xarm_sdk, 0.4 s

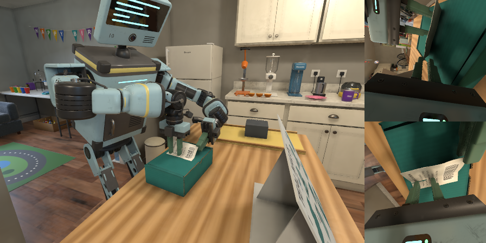R 458 -71 937, 0 0 -100, 99 13 0, 28. L 532 -7 954, 10 -92 -37, -6 36 -93, 14. Base. Camera 892 -591 1274, -58 76 -30, 80 60 -1
right.set_servo_cartesian([458.5, -71.3, 937.5, 180.0, -0.3, 97.2])
right.set_gripper_position(217)
left.set_servo_cartesian([532.4, -6.6, 953.8, -111.5, -0.9, -173.4])
left.set_gripper_position(108)
base.move(0.0, 0.0, 0.0)

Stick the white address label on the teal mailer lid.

right.set_servo_cartesian([458.0, -72.1, 932.8, 180.0, -0.2, 97.1])
left.set_servo_cartesian([526.6, 46.2, 967.3, -111.5, -0.9, -173.4])
base.move(0.0, 0.2, 0.0)
